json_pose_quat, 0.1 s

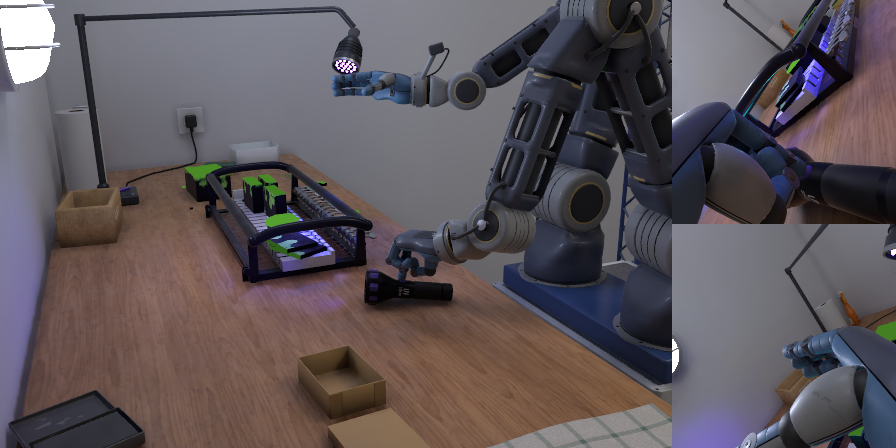R 549 -326 331, 97 23 -5, 23 -97 12, 81, tips 13 -10 103, 18 89 104, 3 90 105, -11 90 102. L 563 -64 48, 23 -40 -89, -44 77 -46, 0, tips 18 -37 67, 15 -41 105, 5 -37 63, -8 -34 56. Camera 990 904 466, -30 -91 -29, -95 32 -4
{"right": {"position": [0.549, -0.326, 0.331], "rotation": [0.039, -0.712, -0.126, -0.690], "gripper": 0.081, "thumb": [0.013, -0.010, 0.103], "index": [0.018, 0.089, 0.104], "middle": [0.003, 0.090, 0.105], "ring": [-0.011, 0.090, 0.102]}, "left": {"position": [0.563, -0.064, 0.048], "rotation": [0.061, -0.250, 0.939, -0.227], "gripper": 0.000, "thumb": [0.018, -0.037, 0.067], "index": [0.015, -0.041, 0.105], "middle": [0.005, -0.037, 0.063], "ring": [-0.008, -0.034, 0.056]}}

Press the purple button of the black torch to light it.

{"right": {"rotation": [0.039, -0.711, -0.126, -0.690]}, "left": {"position": [0.562, -0.064, 0.045], "rotation": [0.061, -0.250, 0.939, -0.226], "thumb": [0.019, -0.038, 0.068], "index": [0.015, -0.040, 0.105], "middle": [0.005, -0.037, 0.062]}}
